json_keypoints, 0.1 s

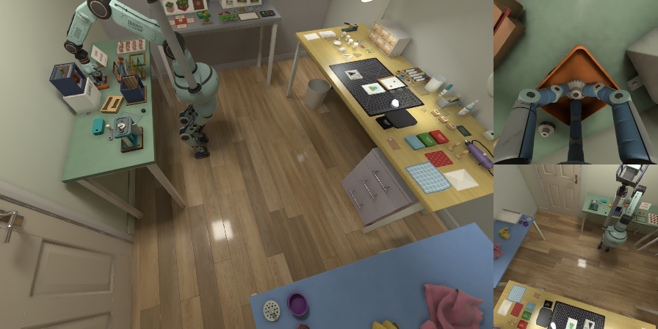R 554 -72 847, 0 -1 -100, 91 41 0, 24, tips 0 -21 146, 17 12 146, -16 10 145. Base. Camera -240 1318 1760, -10 -50 -86, -98 18 1
{"arm": {"points": [553.9, -70.9, 967.0, 534.4, -80.7, 847.0, 574.3, -62.6, 847.1], "thumb": [0.0, -20.7, 146.1], "index": [16.5, 11.8, 145.7], "middle": [-16.0, 9.5, 145.2]}, "base": [0.0, 0.0, 0.000]}

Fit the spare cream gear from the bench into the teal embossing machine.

{"arm": {"points": [553.9, -71.0, 967.2, 533.1, -81.3, 847.2, 575.7, -62.0, 847.3], "thumb": [0.0, -21.5, 146.1], "index": [18.3, 11.1, 146.7], "middle": [-18.4, 10.7, 146.4]}, "base": [0.1, 0.0, 0.000]}
